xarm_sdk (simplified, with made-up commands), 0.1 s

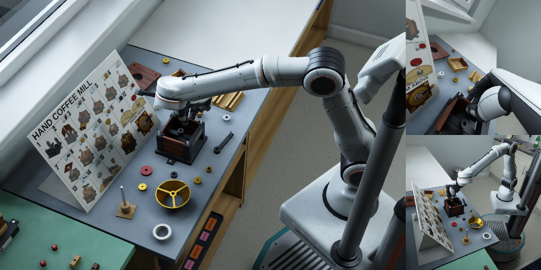R 567 241 86, 4 -4 -100, 48 -87 5, 4, tips 22 54 177, 34 80 178, 9 78 178, -14 61 80, -31 60 72. Base. Camera -440 980 1389, 52 -42 -74, -63 -78 -1
arm.set_servo_cartesian([567.4, 241.3, 86.1, 177.1, -0.8, 29.0])
arm.set_gripper_position(25)
arm.move_thumb(21.7, 53.7, 177.3)
arm.move_index(33.8, 79.7, 178.1)
arm.move_middle(9.5, 78.3, 178.3)
arm.move_ring(-14.3, 61.4, 79.5)
arm.move_little(-31.4, 59.7, 72.0)
base.move(0.0, 0.0, 0.0)

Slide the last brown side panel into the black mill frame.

arm.set_servo_cartesian([567.5, 241.5, 86.2, 177.1, -0.8, 28.9])
arm.set_gripper_position(46)
arm.move_thumb(21.6, 51.9, 177.3)
arm.move_index(33.8, 82.4, 178.1)
arm.move_middle(9.4, 80.6, 178.3)
arm.move_ring(-14.6, 61.0, 79.6)
arm.move_little(-30.5, 59.3, 72.0)
base.move(-0.1, 0.0, 0.0)
